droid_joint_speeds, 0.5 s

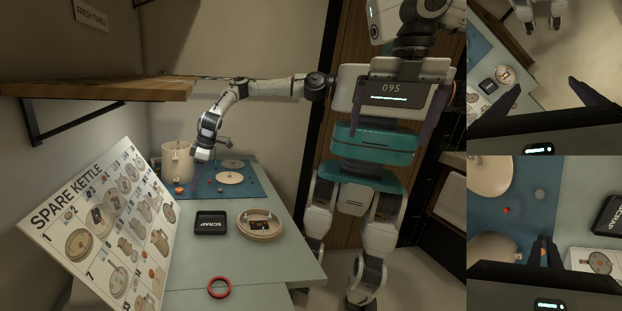R joints 39 85 -58 93 70 -68 76, 399 -590 845, 11 -22 -97, 90 44 0, 13. L joints 110 3 -84 74 -72 102 -106, 439 -37 1137, 0 0 -100, 0 100 0, 128. Torso joints 394. Base. Camera 1043 -163 1261, -86 -36 -35, -40 91 5

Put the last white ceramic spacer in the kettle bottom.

[0.18, -0.11, 0.01, 0.41, -0.05, -0.11, -0.68, 1.00, 0.00, 0.00, 0.00, 0.00, 0.00, 0.00, 0.00, 0.00, -0.001, 0.000, 0.000, 0.000]
